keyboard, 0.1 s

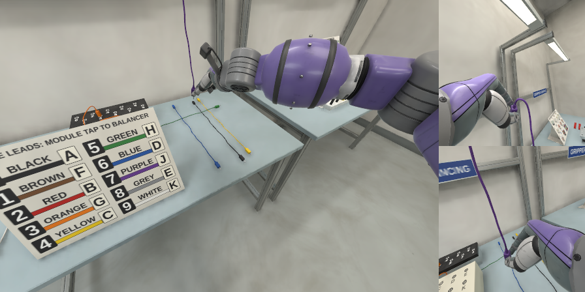R -77 231 479, -71 67 20, 21 -7 98, 0, tips 15 36 124, 16 58 125, 7 44 66, -10 41 57. L -112 -220 509, 64 59 49, 0 64 -77, 2, tips 15 -33 124, 16 -56 125, 7 -45 62, -10 -43 55. Base. Head 0 46. Camera 510, 0 72 70, 100 0 0

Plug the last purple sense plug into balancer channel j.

R> d15 s6 e1 x1 L> a7 f10 w3 k2 x2
